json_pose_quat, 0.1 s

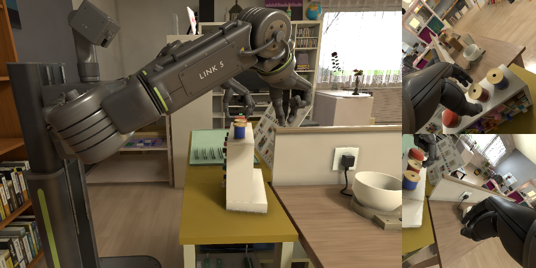R 583 -341 1091, 11 9 -99, 76 64 14, 6, tips 12 30 105, 20 48 105, 5 48 105, -8 34 56, -17 33 50. L 527 -119 1059, 0 -1 -100, -98 21 0, 45, tips 12 -10 104, 20 -68 105, 5 -68 105, -8 -34 55, -18 -33 50. Base. Camera 386 -821 1200, 4 96 -27, 100 -5 -2
{"right": {"position": [0.583, -0.341, 1.091], "rotation": [0.031, 0.422, 0.904, 0.064], "gripper": 0.006, "thumb": [0.012, 0.030, 0.105], "index": [0.020, 0.048, 0.105], "middle": [0.005, 0.048, 0.105], "ring": [-0.008, 0.034, 0.056], "little": [-0.017, 0.033, 0.050]}, "left": {"position": [0.527, -0.119, 1.059], "rotation": [0.005, 0.627, -0.779, 0.004], "gripper": 0.045, "thumb": [0.012, -0.010, 0.104], "index": [0.020, -0.068, 0.105], "middle": [0.005, -0.068, 0.105], "ring": [-0.008, -0.034, 0.055], "little": [-0.018, -0.033, 0.050]}, "base": [0.000, 0.000, 0.000]}

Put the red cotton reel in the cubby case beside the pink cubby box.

{"right": {"position": [0.583, -0.341, 1.092], "thumb": [0.012, 0.031, 0.104], "index": [0.019, 0.048, 0.105], "middle": [0.005, 0.049, 0.105], "ring": [-0.008, 0.034, 0.055]}, "left": {"position": [0.486, -0.094, 1.078], "rotation": [0.005, 0.627, -0.779, 0.003], "thumb": [0.012, -0.010, 0.105], "index": [0.019, -0.068, 0.105]}}
